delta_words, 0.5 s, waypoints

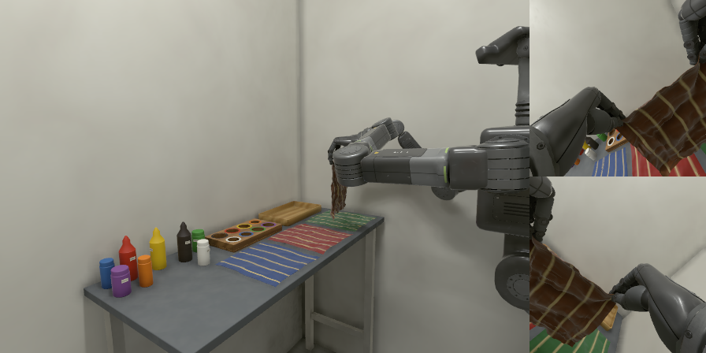R 361 142 1404, -47 87 18, -81 -50 31, 0, tips 15 47 124, 23 52 126, 4 50 127, -12 47 122, -27 49 109. L 267 142 1232, -41 86 30, 69 50 -52, 0, tips 12 -46 124, 22 -50 125, 7 -53 129, -12 -46 121, -27 -49 110. Base. Camera 448, 0 16 99, 100 3 0

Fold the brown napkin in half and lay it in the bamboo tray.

R right 1 up 1 away 2 tipaway 0t505532482i495478490m501489493l500500500 L away 2 tipaway 0t508466482i496521490m498516492l500500500 B500500500
